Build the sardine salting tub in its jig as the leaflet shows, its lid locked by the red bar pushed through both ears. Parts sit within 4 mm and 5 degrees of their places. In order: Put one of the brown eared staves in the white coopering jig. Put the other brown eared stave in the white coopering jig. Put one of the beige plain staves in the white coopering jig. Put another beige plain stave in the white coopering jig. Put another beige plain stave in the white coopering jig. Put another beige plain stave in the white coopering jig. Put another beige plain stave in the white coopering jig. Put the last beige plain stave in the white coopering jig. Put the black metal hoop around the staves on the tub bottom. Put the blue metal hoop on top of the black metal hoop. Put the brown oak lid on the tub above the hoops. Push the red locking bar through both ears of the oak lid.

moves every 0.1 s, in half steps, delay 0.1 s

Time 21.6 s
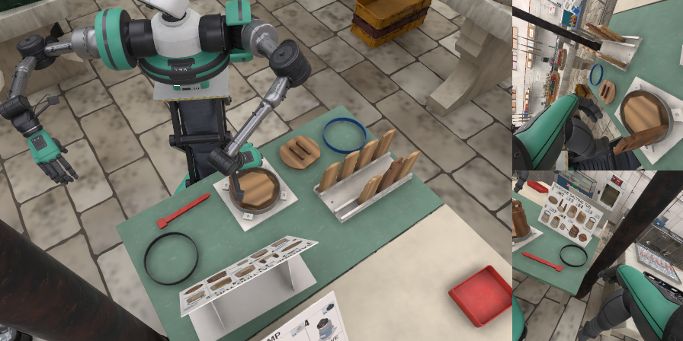C557 R345746421515599508547500412096t515488623i521606624m504606625r487607622l472604602e305714517 L488754422476588541408493463035t515478625i523428625m506428625r490460566l479461559e520682455

L620462504487540495500e569472561
L620464504487540495500e571474571
L620466504486538497500e575490578
L622468506486538497500
L624472508486538497500
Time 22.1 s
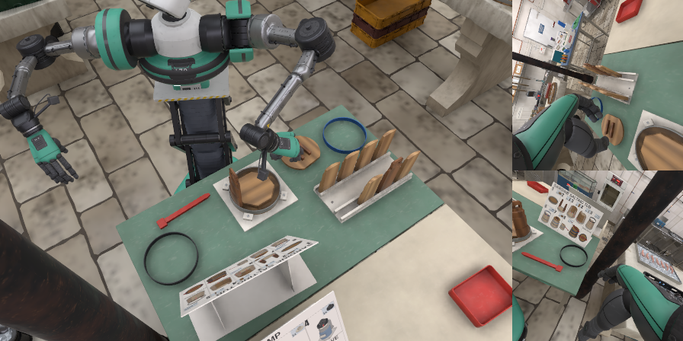C557 R345746421515599508547500412096t515488623i521606624m504606625r487607622l472604602e305714517 L522744423493593535400493500035t515478625i523428625m506428625r490460566l479461559e542675477

L626476510487540498500
L626480510486540500500e567552602
L626484510486538500500e560574603
L627488511487538501500e549586603
L628492513487538501500e535584597
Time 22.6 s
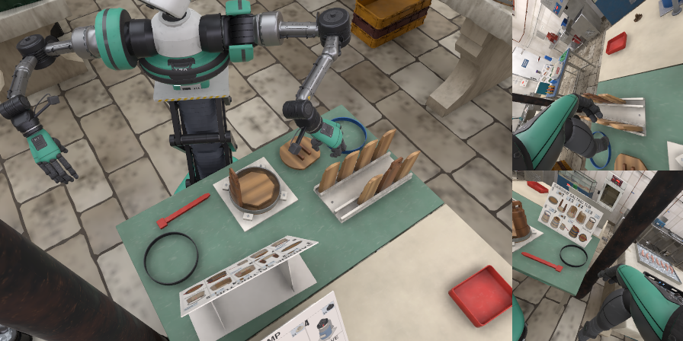C557 R346746421515599508547500412096t515488623i521606624m504606625r487607622l472604602e305714517 L551739424501597525405493531035t515478625i523428625m506428625r490460566l479461559e556685497

L631496513486538503500
L631504516487538504500
L630512517487538504500
L627526517489538505500
L624540517487538507500
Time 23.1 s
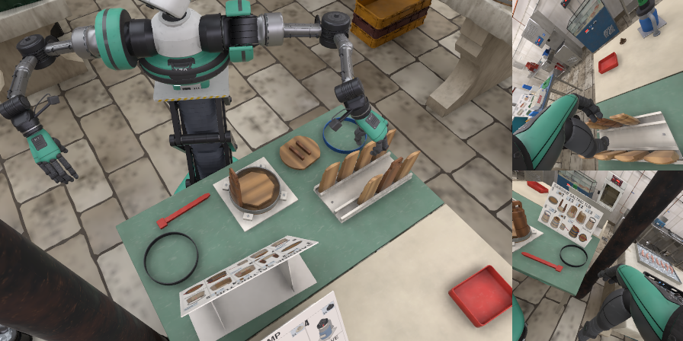C557 R346746421515599508547500412096t515488623i521606624m504606625r487607622l472604602e305714517 L586741427503599513423494564035t515478625i523428625m506428625r490460566l479461559e561704521

L618556517488538508500e495530530
L610564517488536508500
L587564513490532507500
L562560510493524504500
L534548506496514501500
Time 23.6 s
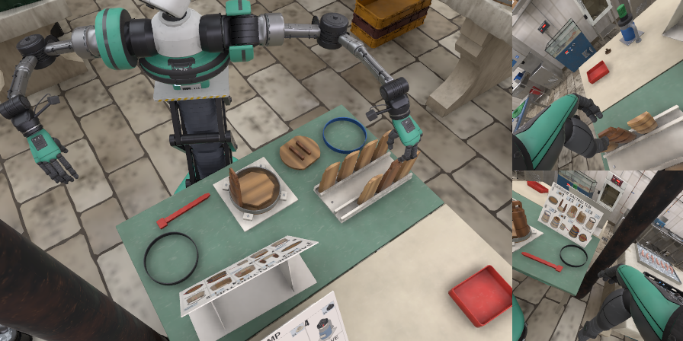C557 R346746421515599508547500412096t515488623i521606624m504606625r487607622l472604602e305714517 L609754430498600506444494583035t515478625i523428625m506428625r490460566l479461559e560707524

L514534503497506500500
L501520501
hold
hold
hold
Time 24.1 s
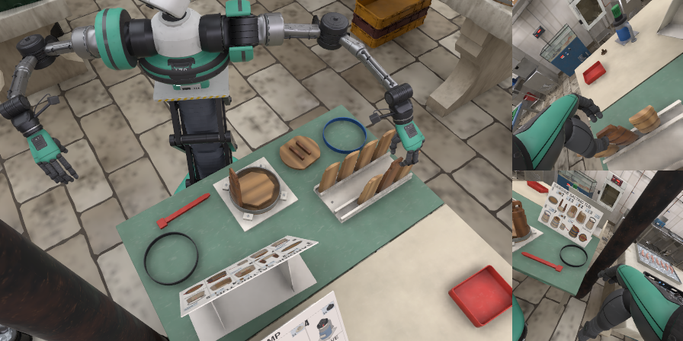C557 R346746421515599508547500412096t515488623i521606624m504606625r487607622l472604602e305714517 L611761431498600504448495585035t515478625i523428625m506428625r490460566l479461559e560707524

L503514503500498500500t500496500i500502500m500503500
L504528507499496499500t500494500i500504500m500505500e503494503
L504538507i500504500m500505500
L501542504499498501500t500495500i500504500m500505500
L501542501t500495500i500504500m500505500
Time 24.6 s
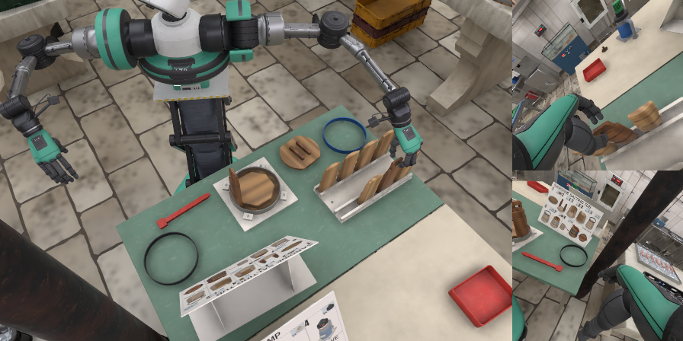C557 R346746421515599508547500412096t515488623i521606624m504606625r487607622l472604602e305714517 L612767432498600504447496584025t515473625i523432625m506433625r490460566l479461559e561706524

L500542500t499495500i500504500m500505500
L500534500t499495500i500504500m500505500
L500526500t500495500i500504500m500505500
Lt500495500i500504500m500505500
L500504500t500495500i500505500m500505500
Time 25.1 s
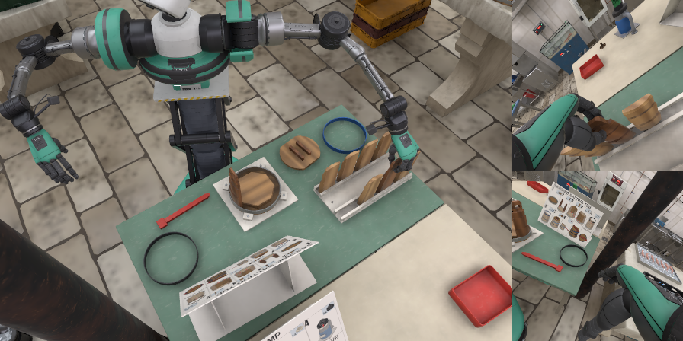C557 R346746421515599508547500412096t515488623i521606624m504606625r487607622l472604602e305714517 L612775431498600503446496584011t515466625i523438625m506441626r490460566l479461559e561706522

Lt500500499i500505500m500500499
Lt500500499i500505500m500500499
Lt501493498i500501499m500504498
Lt501487497i499502499m500507498r500500498l500499498
Lt501485496i499502498r500500497l501500497
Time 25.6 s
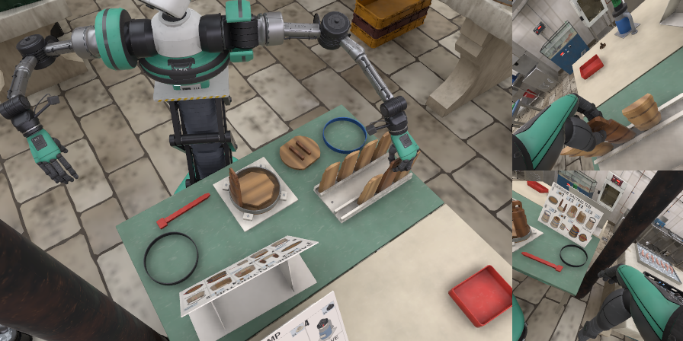C557 R346746421515599508547500412096t515488623i521606624m504606625r487607622l472604602e305714517 L612776432498600503446496584009t515465625i524442625m506442625r490460566l479461559e561705522

Lt501486496i499505498m499507497l501499497
Lt501486496i499506498m499508497r500500497l501499498
Lt501486495m499509496r500500497l500500498
L500498500l500500498
L500484500r500500497l500500498
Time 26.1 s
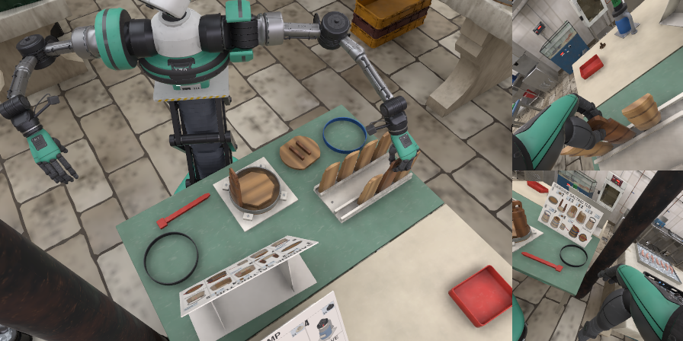C557 R345746421515599508547500412096t515488623i521606624m504606625r487607622l472604602e305714517 L612775432498600503446496584007t515463625i523441625m506442626r490460561l479460555e561705522

L500464500l500499498
L496438498499504499500
L484420501500510500500t501487496i499506498r500499498l500499498
L460404499500524500500
L436398500500536500500
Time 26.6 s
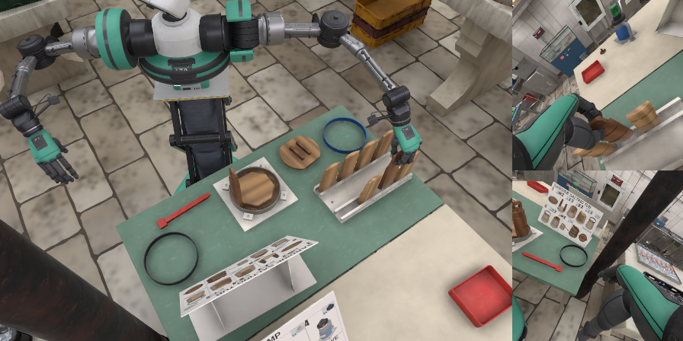C557 R346746421515599508547500412096t515488623i521606624m504606625r487607622l472604602e305714517 L609760432498600503453496588006t515463624i523442625m506443626r490459558l478459552e560707527

L421398501500542500500r499499499l500499499
L415402501501544501500
L408408502501546501500
L401416506501546501500r500499499
L392430512501544501500
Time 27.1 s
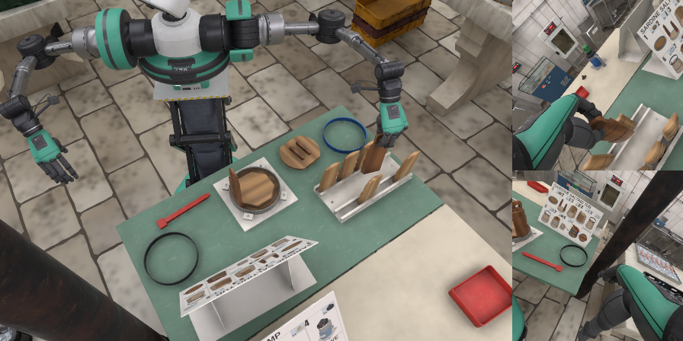C557 R346746421515599508547500412096t515488623i521606624m504606625r487607622l472604602e305714517 L590738432500600503485497599006t515463624i523442625m506443626r490458557l478458551e559708531

L386444517501544501500
L381462523501544501500
L375478525501546501500
L374496524501546501500e494518514
L375512523501546501500
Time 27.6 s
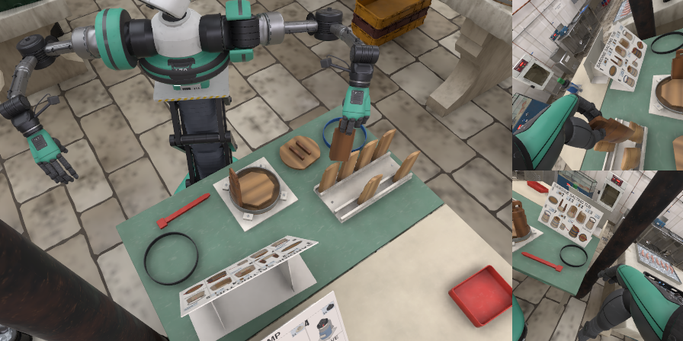C557 R346746421515599508547500412096t515488623i521606624m504606625r487607622l472604602e305714517 L560728438503600503524496597006t515463624i523442625m506443626r490457556l478458551e558709536

L378532520501544501500
L382552516503544503500
L389566512500544503500
L397578508500546503500e501502499
L404588506500546503500e503500486
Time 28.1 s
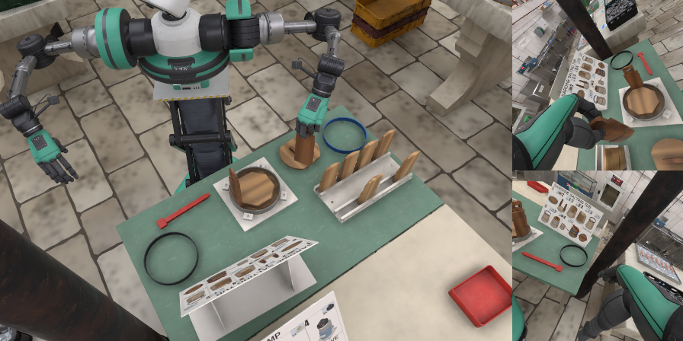C557 R346746421515599508547500412096t515488623i521606624m504606625r487607622l472604602e305714517 L531739442504600502559495581006t515463624i523442625m506443626r490457556l478458551e557711538

L411590502501544501500e508494473
L421580501499538501500
L433572503499532501500
L449556502499524501500
L462540501500516500500t500488496m500509496
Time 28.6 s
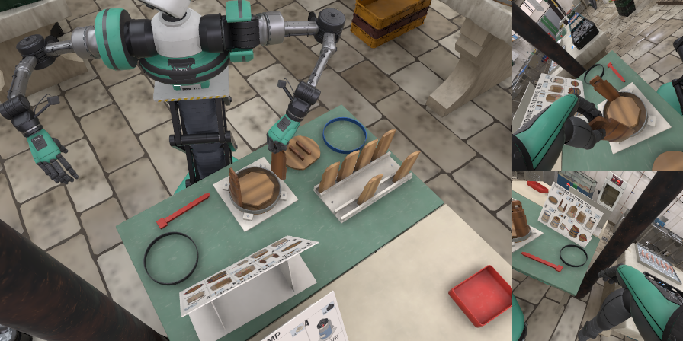C557 R346746421515599508547500412096t515488623i521606624m504606625r487607622l472604602e305714517 L511759443505600501582495557006t515463624i523442625m506443626r490457556l478458551e559709533

L474526502501508501500
L484516501
L493506501499500501500
L497502500
hold
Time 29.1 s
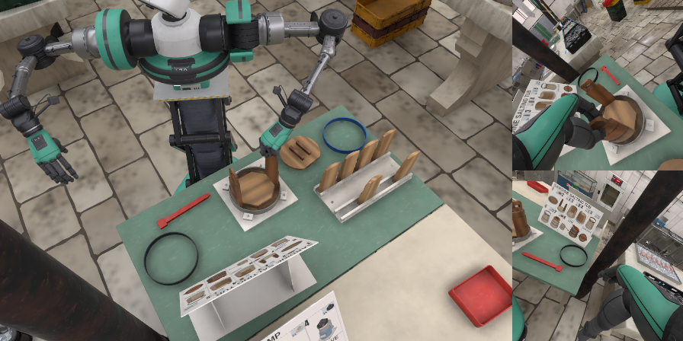C557 R346746421515599508547500412096t515488623i521606624m504606625r487607622l472604602e305714517 L507764443504600501585496552006t515463625i523442625m507443626r490457556l478458551e560707529

hold
L500498500
hold
hold
L499502501503504500500
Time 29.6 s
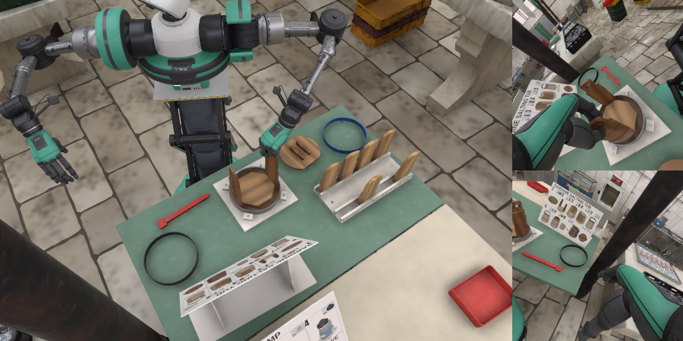C557 R346746421515599508547500412096t515488623i521606624m504606625r487607622l472604602e305714517 L507765443504600501585496552006t515463625i523442625m507443626r490457556l478458551e560707529

L499508501507506499500
L499510501
L499510501504504499500
L500510503
L500512503
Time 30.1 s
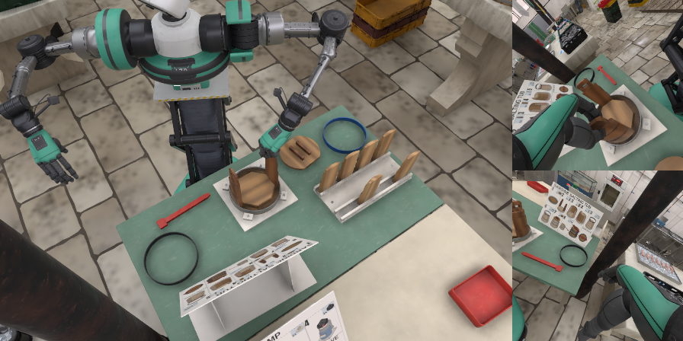C557 R346746421515599508547500412096t515488623i521606624m504606625r487607622l472604602e305714517 L506767443505600505587493549006t515463625i523442625m507443626r490457556l478458551e560706526

L501512501
L500510500
L500510500
L500510500
L500510500
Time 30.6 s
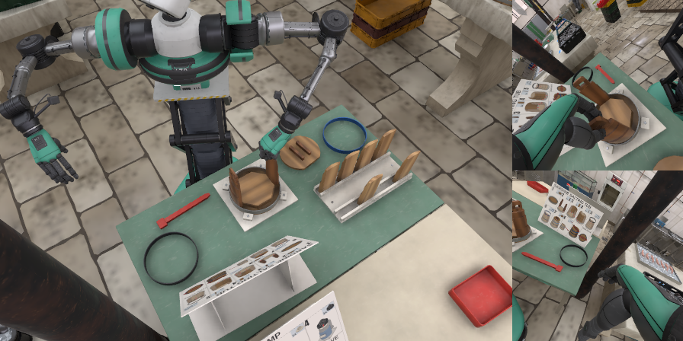C557 R346746421515599508547500412096t515488623i521606624m504606625r487607622l472604602e305714517 L506770443505600505587493549006t515463625i523442625m507443626r490457556l478458551e560706525

L500510500
L501510501
L501512501
L501512501
L500510500
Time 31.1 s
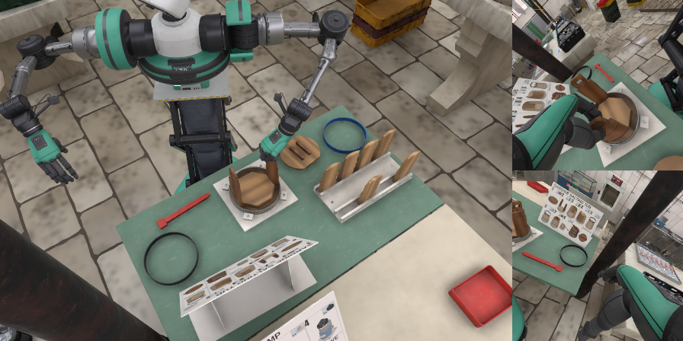C557 R346746421515599508547500412096t515488623i521606624m504606625r487607622l472604602e305714517 L507773444505600505587493549006t515463625i523442625m507443625r490457556l478458551e560706525

L500498500
hold
hold
hold
hold
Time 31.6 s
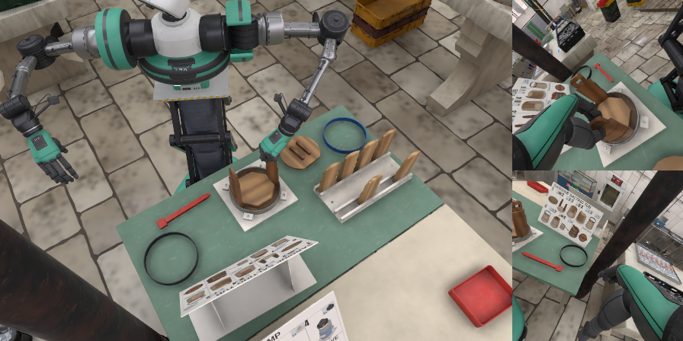C557 R346746421515599508547500412096t515488623i521606624m504606625r487607622l472604602e305714517 L507773444505600505587493549006t515463625i523442625m507443625r490457556l478458551e561706525

hold
Lt500489497
L500500500t500495498i500503499m499504498
Lt500499500i500499500m500499500
Lt500501500
Lt500501500i500498500m500498500
Lt500502500i500498500m500498500
Lt500503500i500497500m500497500
Lt500509500i500491500m500492500r500502503l500501501
Lt500512500i500488500m500488500r500502506l501502505
